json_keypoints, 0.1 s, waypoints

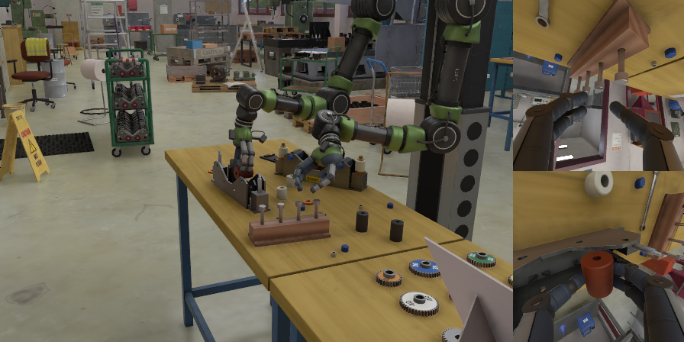R 634 -76 98, 19 51 -84, -9 86 50, 32, tips 0 -24 145, 12 25 146, -12 25 146. L 558 238 136, 73 38 -56, -47 88 -1, 31, tips 0 25 145, 12 -23 146, -12 -23 146. Base. Camera 1155 1409 595, -34 -89 -30, -93 36 0
{"right": {"points": [611.5, -137.0, 198.9, 636.2, -98.4, 85.0, 631.3, -53.3, 111.2], "thumb": [0.0, -24.5, 144.6], "index": [11.5, 24.7, 146.3], "middle": [-11.5, 25.2, 146.3]}, "left": {"points": [470.1, 192.0, 203.6, 546.4, 260.5, 136.3, 570.1, 215.6, 136.6], "thumb": [0.0, 24.6, 145.3], "index": [11.5, -23.4, 146.3], "middle": [-11.5, -23.4, 146.3]}, "base": [0.0, 0.0, 0.000]}

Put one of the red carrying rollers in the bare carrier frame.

{"right": {"points": [613.5, -138.3, 194.6, 637.3, -92.7, 84.5, 634.0, -60.5, 103.6], "thumb": [0.0, -5.4, 137.6], "index": [11.5, 7.0, 140.5], "middle": [-11.5, 7.7, 140.7]}, "left": {"points": [483.9, 197.5, 184.7, 559.0, 266.3, 116.2, 583.3, 221.2, 116.7], "thumb": [0.0, 24.4, 145.4], "index": [11.5, -23.7, 146.4], "middle": [-11.5, -23.7, 146.4]}, "base": [-0.4, -0.6, 0.000]}
